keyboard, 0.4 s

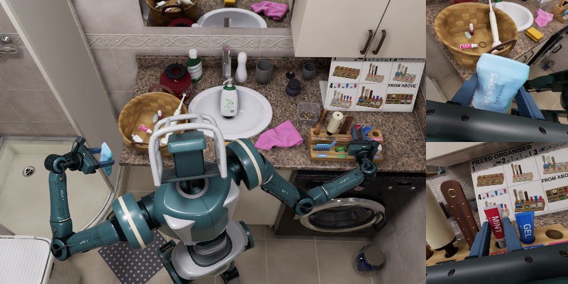R 599 1332 910, 2 6 100, 100 1 -2, 23. L -439 1240 736, 60 63 50, 64 0 -77, 61. Base. Camera 2327, -2 84 54, 100 2 0

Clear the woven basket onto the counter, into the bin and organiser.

R> f10 x4 L> x2
